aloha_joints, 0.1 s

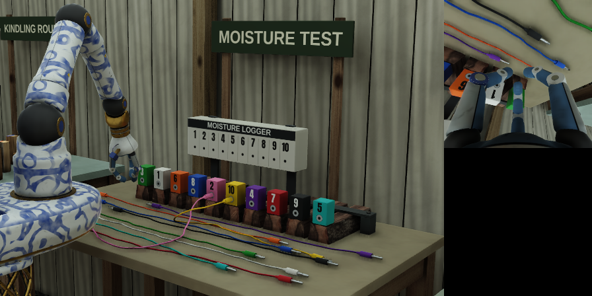R joints -31 35 -8 111 3 19 -66, 522 194 890, 27 5 -96, 2 100 6, 23, tips 0 -19 147, 17 10 146, -17 10 146. Torso joints 565. Base. Camera -884 -1360 1364, 76 63 -18, 64 -77 1
[-0.545, 0.616, -0.143, 1.936, 0.046, 0.325, -1.150, 0.16, 0.000, -0.019, 0.147, 0.017, 0.010, 0.146, -0.017, 0.010, 0.146, 0.565, 0.000, 0.000, 0.000]

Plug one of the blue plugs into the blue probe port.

[-0.598, 0.705, -0.125, 1.762, 0.066, 0.506, -1.235, 0.16, 0.000, -0.020, 0.147, 0.017, 0.010, 0.146, -0.017, 0.010, 0.146, 0.564, 0.000, 0.000, 0.000]
